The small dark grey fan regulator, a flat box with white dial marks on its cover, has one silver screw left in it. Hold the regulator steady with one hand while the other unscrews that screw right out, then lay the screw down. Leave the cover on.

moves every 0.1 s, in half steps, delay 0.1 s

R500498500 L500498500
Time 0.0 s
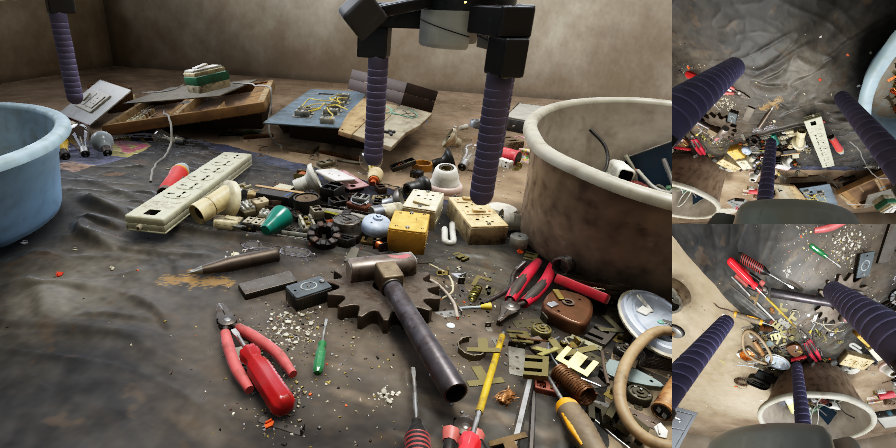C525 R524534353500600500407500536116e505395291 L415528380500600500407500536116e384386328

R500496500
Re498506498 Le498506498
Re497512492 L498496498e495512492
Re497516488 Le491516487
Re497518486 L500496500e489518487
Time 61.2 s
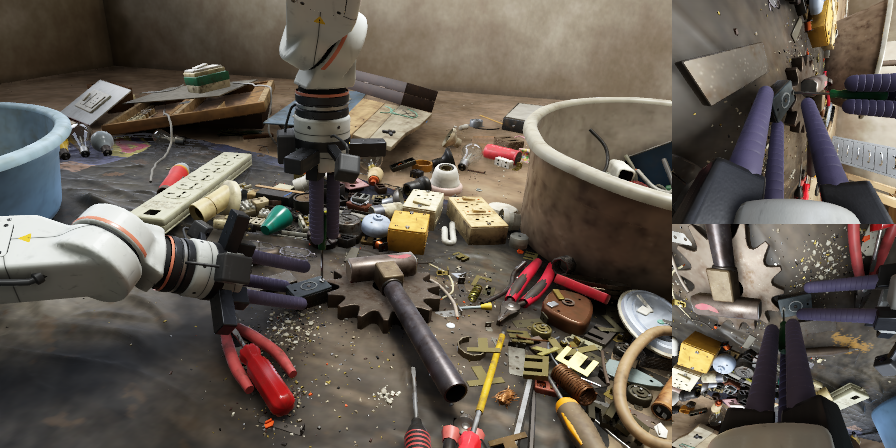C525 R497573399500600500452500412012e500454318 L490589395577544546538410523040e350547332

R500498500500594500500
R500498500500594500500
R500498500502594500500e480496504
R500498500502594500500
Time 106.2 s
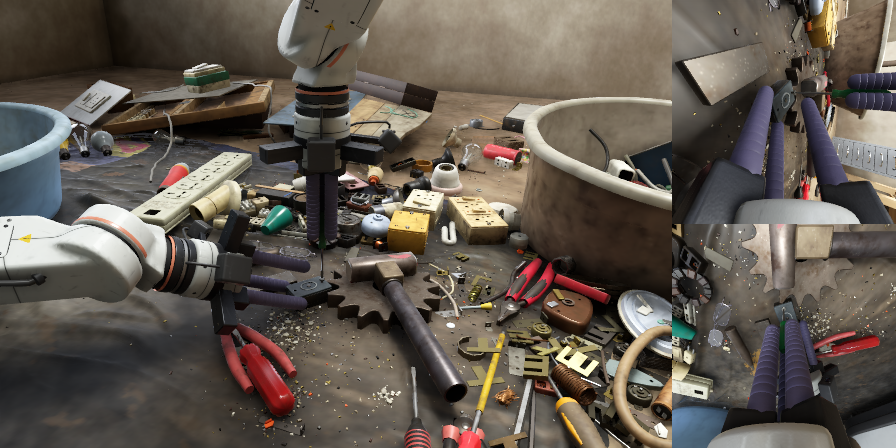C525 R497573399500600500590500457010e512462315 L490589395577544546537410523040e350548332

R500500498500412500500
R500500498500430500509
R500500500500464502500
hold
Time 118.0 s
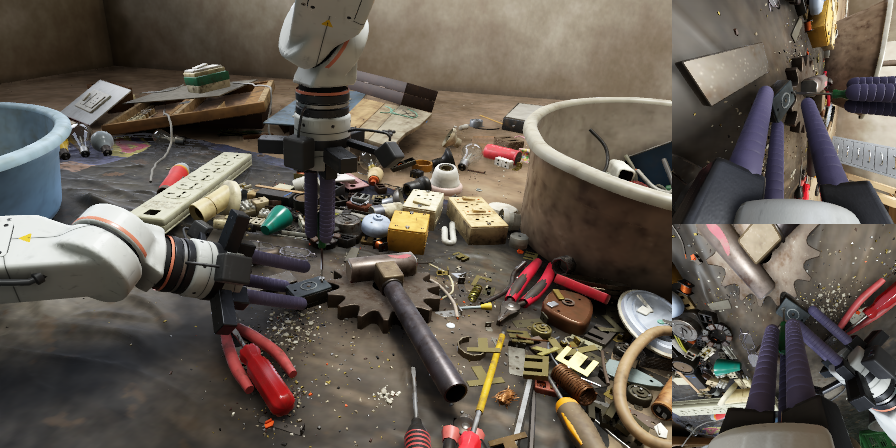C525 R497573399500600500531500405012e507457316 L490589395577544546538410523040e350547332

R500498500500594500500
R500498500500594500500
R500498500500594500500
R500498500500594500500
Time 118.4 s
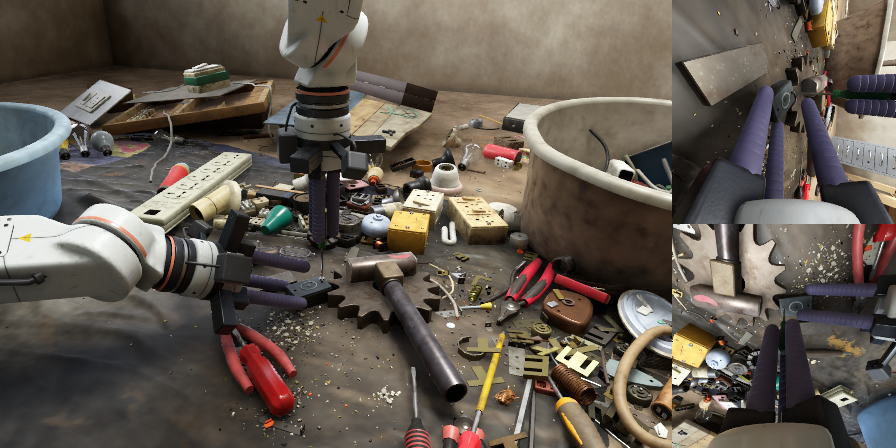C525 R497573399500600500460500408012e501454318 L490589395577544546538410523040e350547332

R500498500500594500500
R500498500500594500500
R500498498500594500500
R500498500500594500500
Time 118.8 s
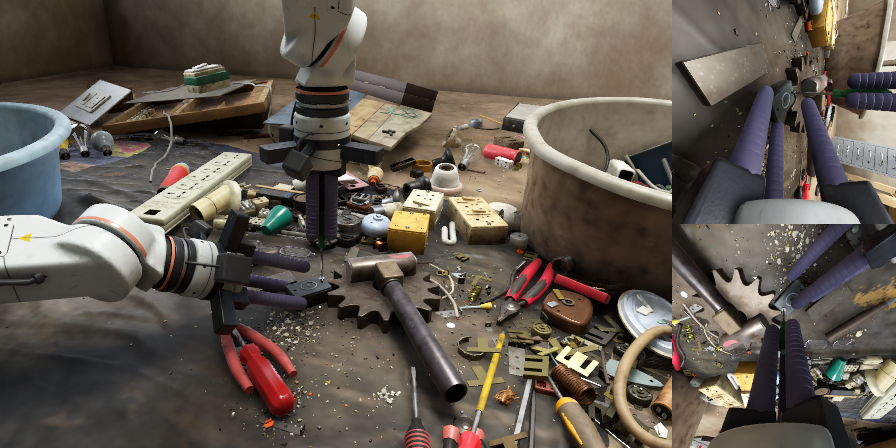C525 R497573399500600500409500458011e494452320 L490589395577544546538410523040e350547332

R500498500500594500500
R500498500502594500500
R500498500502594500500
R498498500500594500500
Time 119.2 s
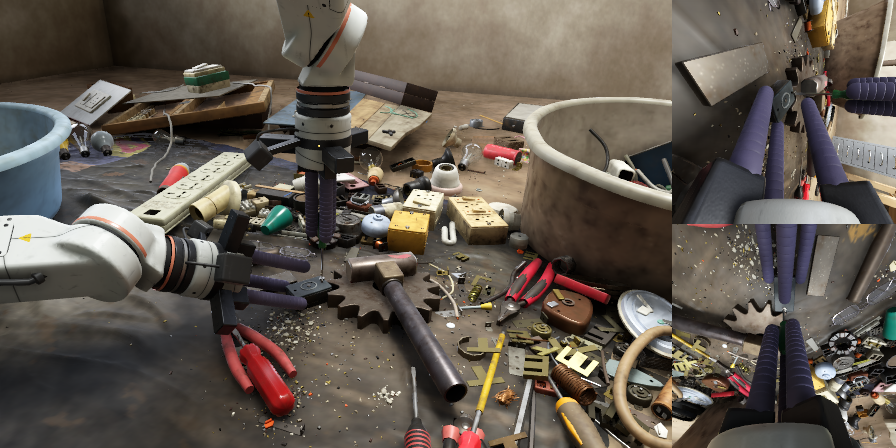C525 R497573399500600500404500528012e488450321 L490589395577544546538410523040e350547332

R498498500500594500500
R500498498500592500500
R500498498500580500490
R500500500500544500500
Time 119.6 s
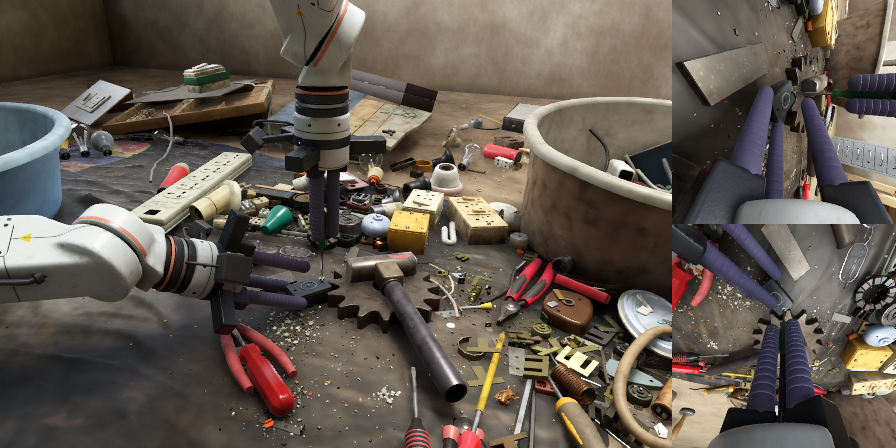C525 R497573399500600500446500584012e481450322 L490589395577544546538410523040e350547332

R502500500500510500500
hold
R500500500502490500500
R500500500500456498500
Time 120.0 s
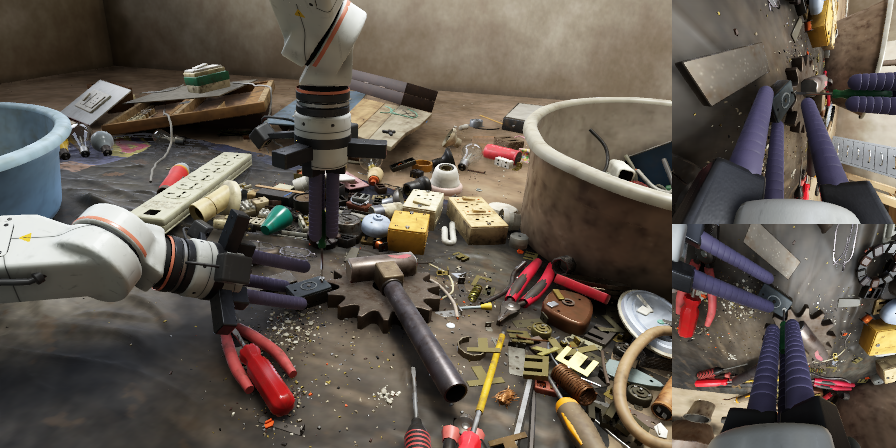C525 R497573399500600500462500592010e480450322 L490589395577544546538410523040e350547332

R500500498500424498500
R502500498500410500500
R502500498500406502500e543508496
R500500500500404500500
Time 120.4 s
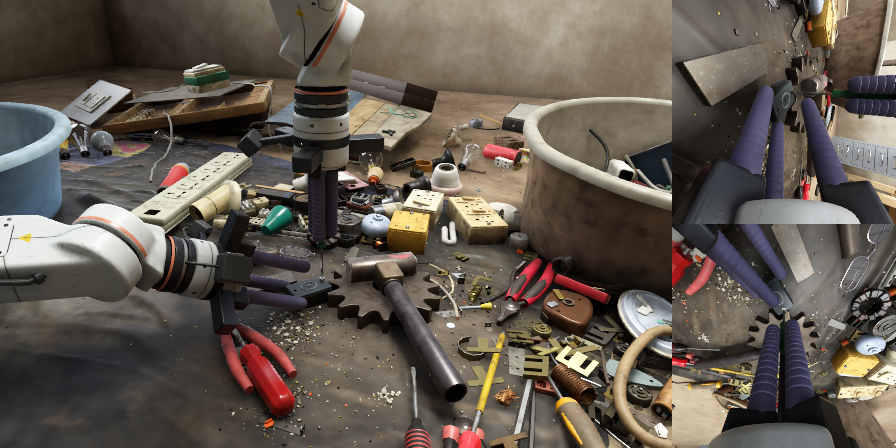C525 R497573399500600500424500565010e484450321 L490589395577544546538410523040e350547332

R500500500500404500500
R500500498500406500500
R500500498500406500500
R500500500500404500500
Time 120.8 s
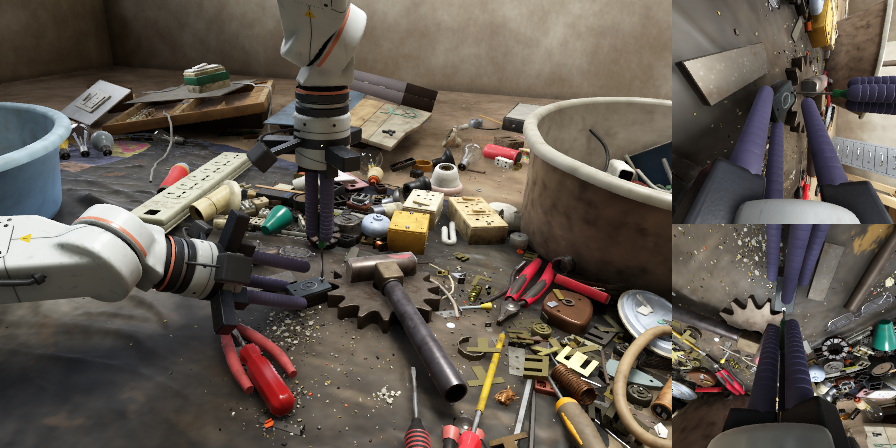C525 R497573399500600500400500498010e491451320 L490589395577544546538410523040e350547332

R500500500500404500500
R500500500500404500500
R500500500500404500500
R500500500500406500500
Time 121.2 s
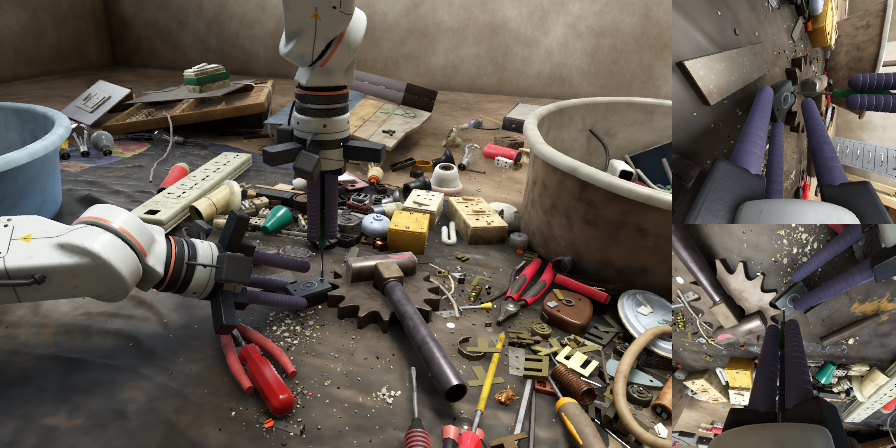C525 R497573399500600500433500425010e499453318 L490589395577544546538410523040e350547332

R500500500500406500500
R500500498500404500500
R500500500500404500500
R500500500500406500500
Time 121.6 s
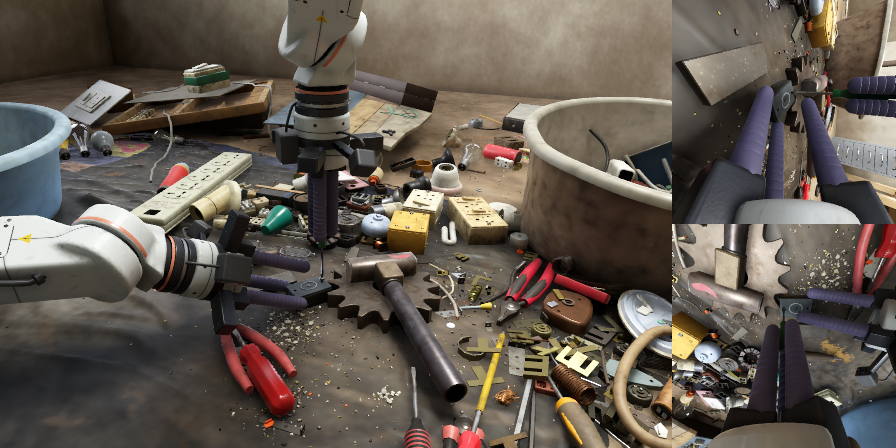C525 R497573399500600500490500400010e503455317 L490589395577544546537410523040e350547332

R500500500500408500500
R500500500500410502500e531526489
R500500500500410502500
R500500500500408500500
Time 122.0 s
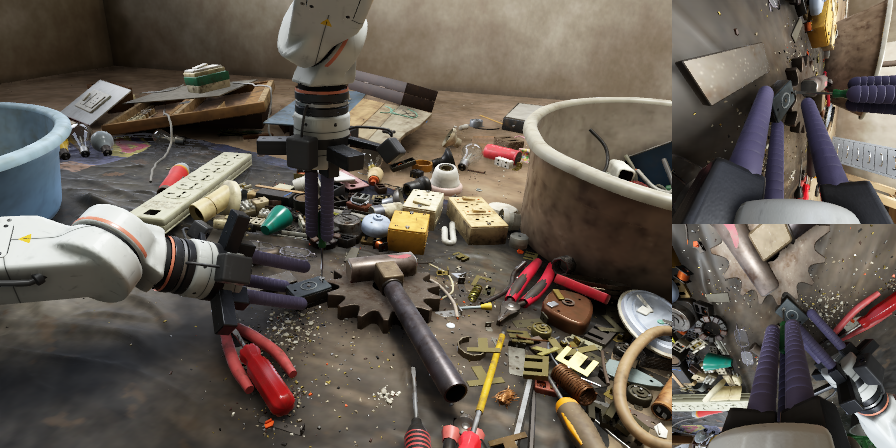C525 R497573399500600500557500418010e509459316 L490589395577544546537410523040e350547332

R498500500500408500500
R498500498500408502500
R498500498500410502500
R498500498500412500500
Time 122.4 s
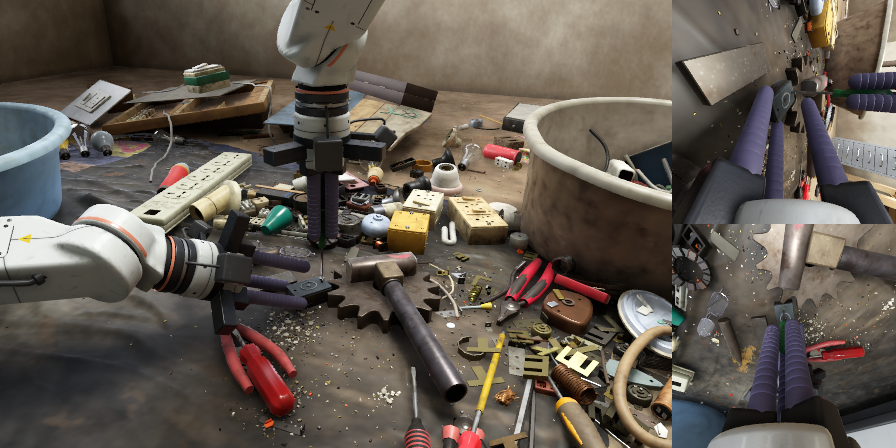C525 R497573399500600500598500482010e514463314 L490589395577544547537410523040e350547332

R498500500500428500509
R500500500500464502500
R500500498500490502500
hold
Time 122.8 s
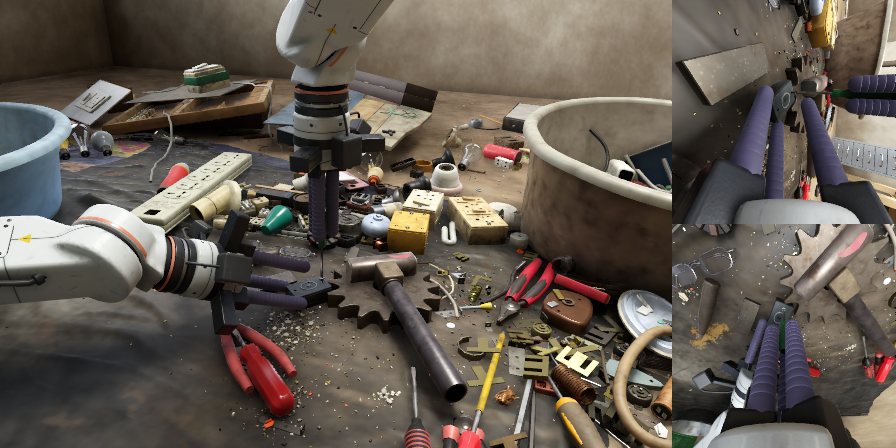C525 R497573399500600500598500522011e515465313 L490589395577544547537410523040e350547332

hold
hold
hold
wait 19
R498500500500536500500e498506502
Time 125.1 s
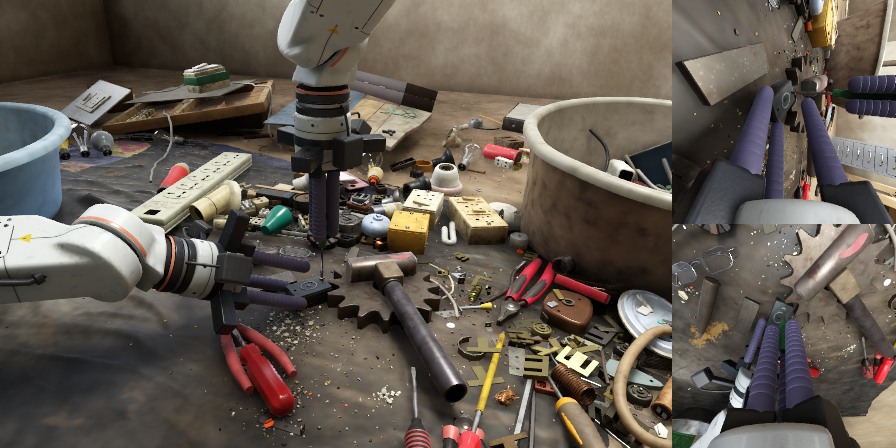C525 R497573399500600500597500522011e516465313 L490589395577544546538410523040e350547332

R498500500500574500500
R500500500500586500500
R500500500500588500500
R500500500500590500500
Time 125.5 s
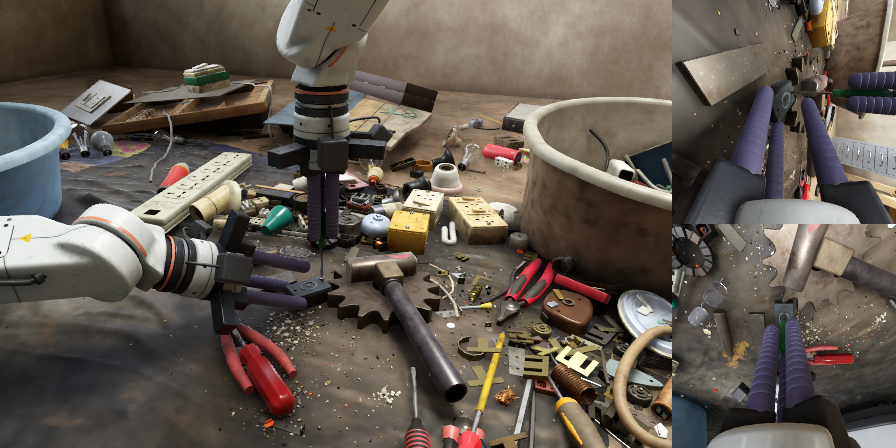C525 R497573399500600500595500470012e514463314 L490589395577544546538410523040e350547332

R500500498500592500500
R502500498500592500500
R500500500500590500500
R500500500500590500500
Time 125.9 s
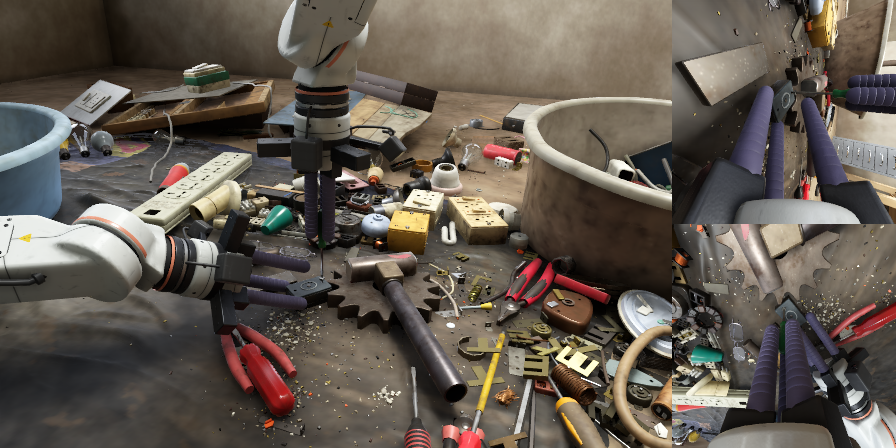C525 R497573399500600500554500416011e509459316 L490589395577544546538410523040e350547332

R500498498500590500500
R498498498500592502500e483494507
R500498500500594500500
R500498500500594500500
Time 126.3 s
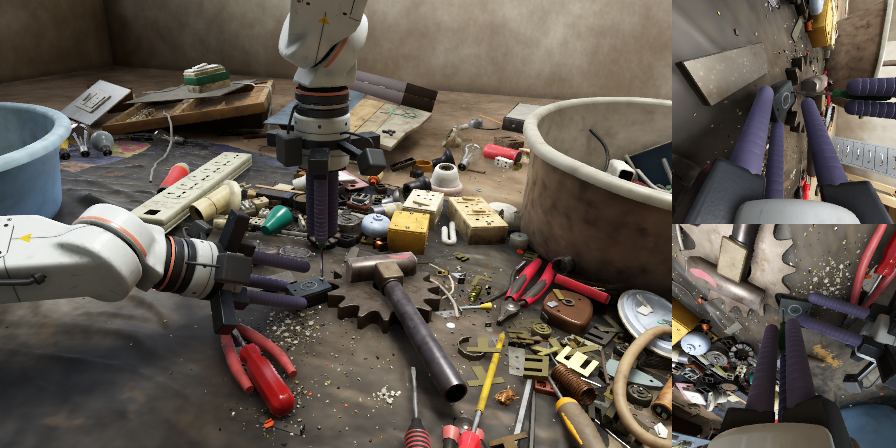C525 R497573399500600500486500401012e504455317 L490589395577544546538410523040e350547332

R500498500500594500500
R500498500500594500500
R500498500500594500500
R500498500500594500500
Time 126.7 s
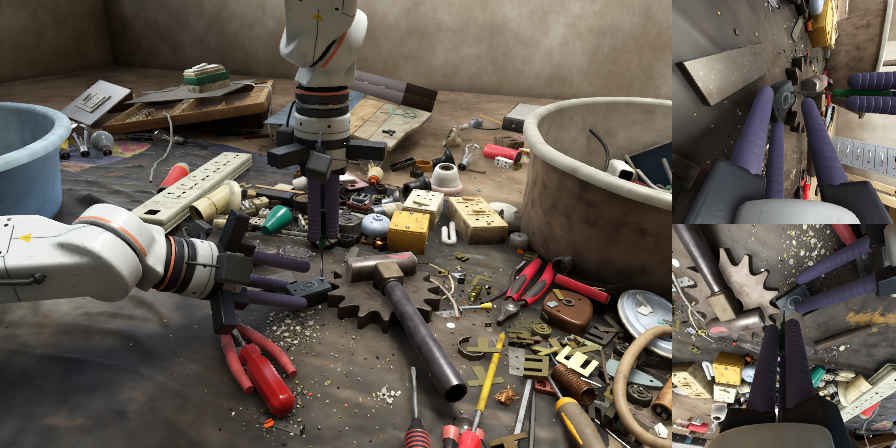C525 R497573399500600500419500442012e496452319 L490589395577544546538410523040e350547332

R500498500500594500500
R500498500500594500500
R500498498500594500500
R500498498500594500500
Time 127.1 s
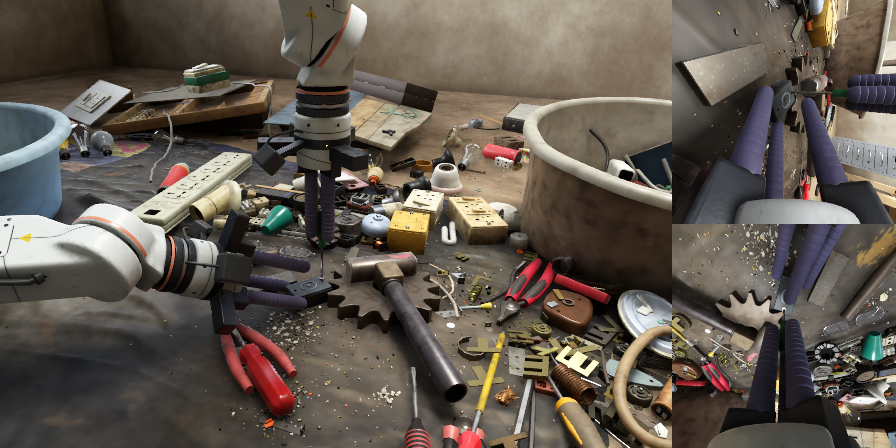C525 R497573399500600500400500501012e491451320 L490589395577544546538410523040e350547332

R500498498500594500500
R500498500500594500500
R500498500500594500500
R500498500500592500500
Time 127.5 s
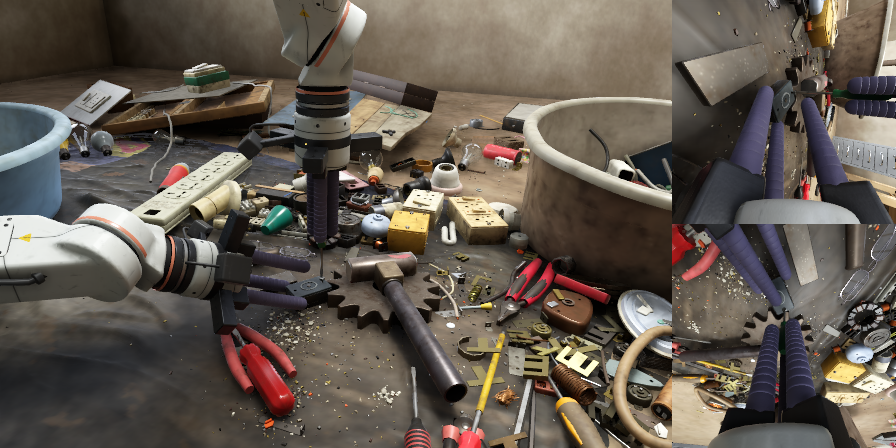C525 R497573399500600500426500567012e485450321 L490589395577544546538410523040e350547332

R500498500500582500490
R500500500500544500500
hold
R500500498500498500500
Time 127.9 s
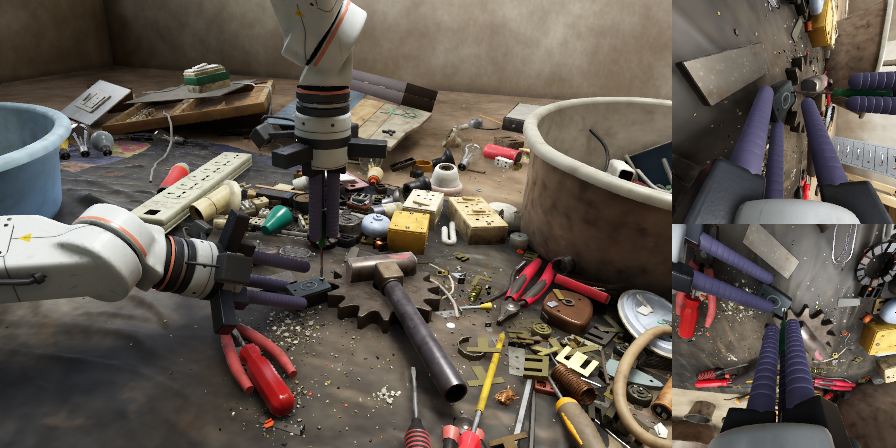C525 R497573399500600500463500593011e480450322 L490589395577544546538410523040e350547332

R500500498500490500500
R500500498500456500500
R500498498500424500500
R500500500500410500500
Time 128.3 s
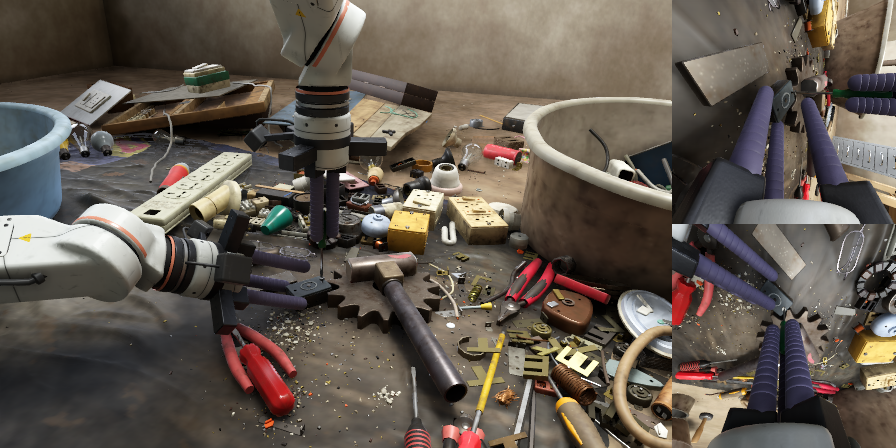C525 R497573399500600500443500582010e481450322 L490589395577544546538410523040e350547332

R498500500500406500500
R498500498500404502500
R498500498500404502500
R500500498498406502500
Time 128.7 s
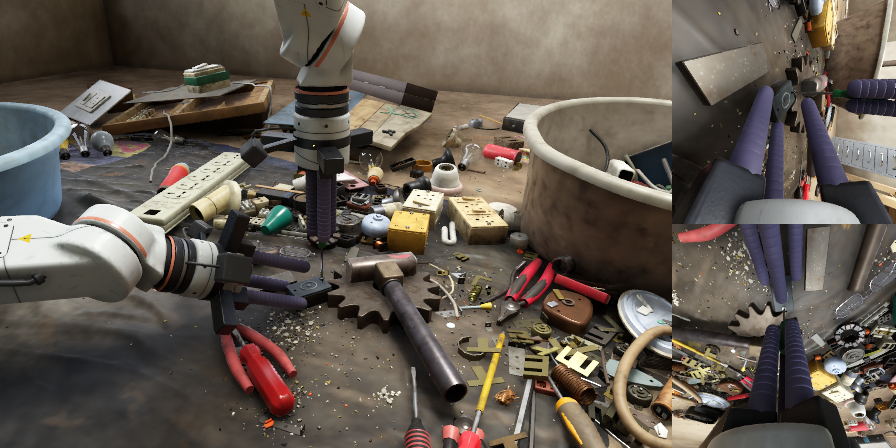C525 R497573399500600501403500524010e487450321 L490589395577544546538410523040e350547332

R500500498498406500500
R500500498500404500500
R500500498498404500500
R500500498498404502500e541522493
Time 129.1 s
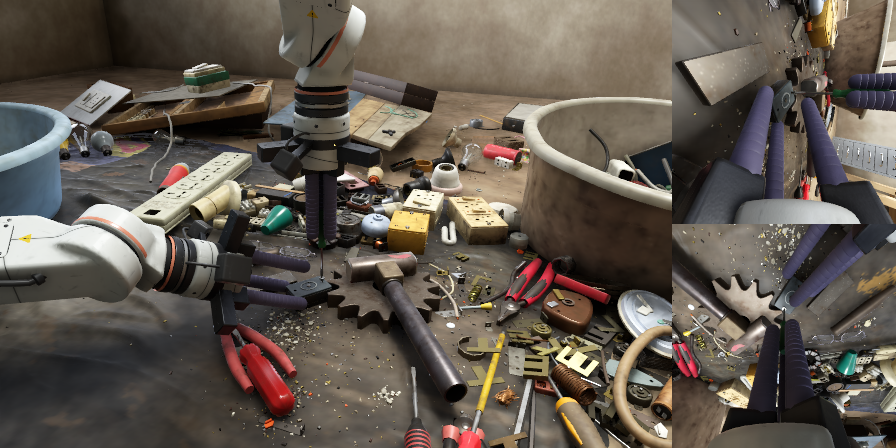C525 R497573399501600501416501446010e495451319 L490589395577544546538410523040e350547332

R500500498498404502500
R500500498498406500500
R498500498500406500500
R500500498500404500500
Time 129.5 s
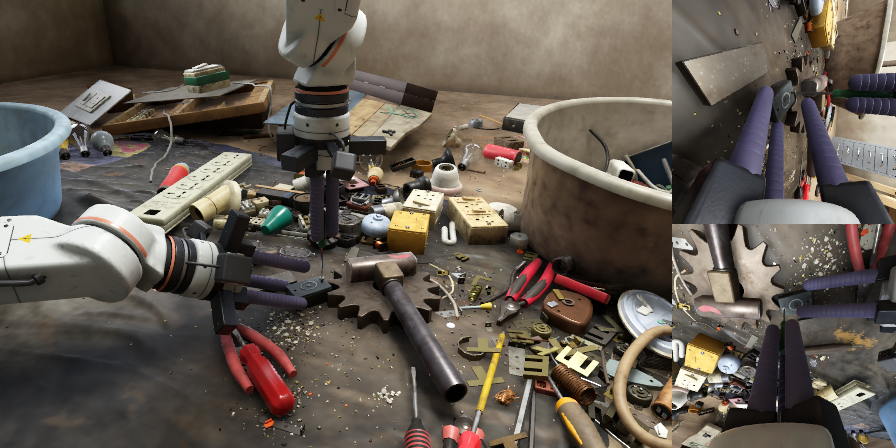C525 R497573399500600501472501404010e502454318 L490589395577544546538410523040e350547332

R500500498498404500500
R500500498498406500500
R500500498498408500500
R500500498498408500500
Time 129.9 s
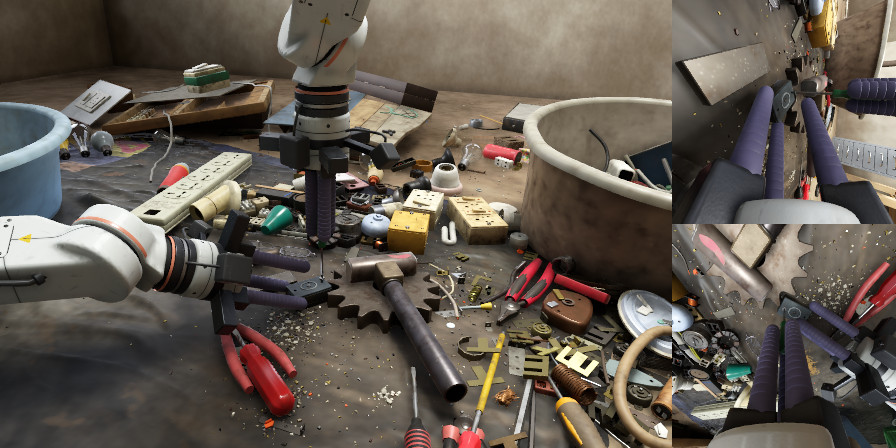C525 R497573399500600501534501406010e506456316 L490589395577544546538410523040e350547332

R500500498498410500500
R500500498500410500500e525528494
R500500498500408500500
R500500498498408500500
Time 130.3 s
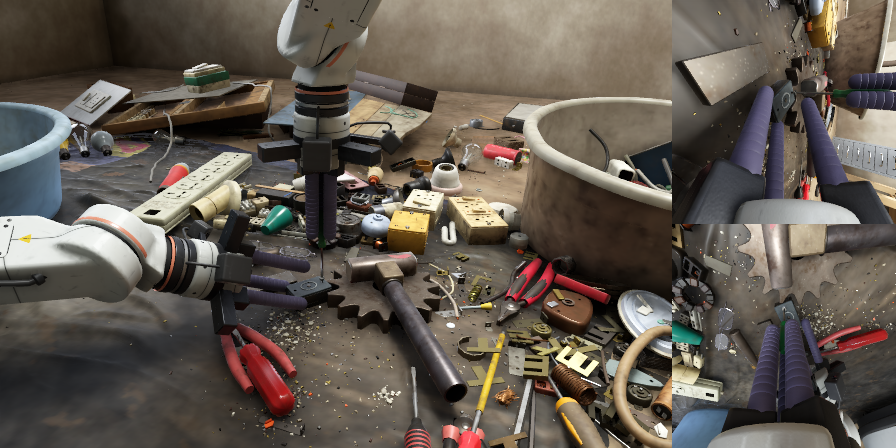C525 R497573399500600501586500449010e511460315 L490589395577544546538410523040e350547332

R500500500498410500500
R500500500500412500500
R500500498500428500509
R500500498500464500500
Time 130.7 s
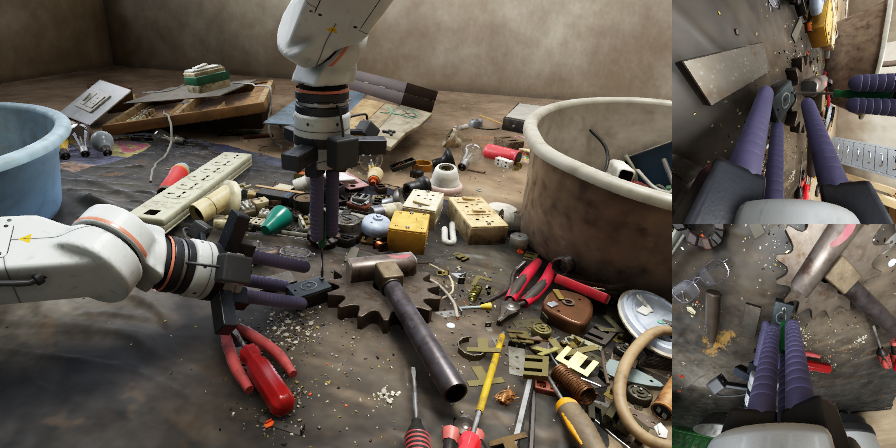C525 R497573399500600500598500518010e515465313 L490589395577544546538410523040e350547332

R500500500500490500500
hold
hold
hold
hold
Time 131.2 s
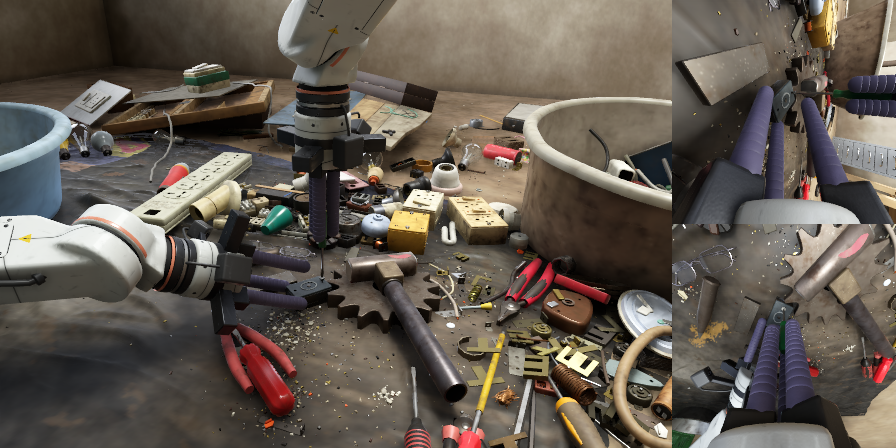C525 R497573399500600500597500523011e516466313 L490589395577544546538410523040e350547332

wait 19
R498500500500506500500
R498500500500538500500
R498500500500572500500e492494501
R500500500502586500500
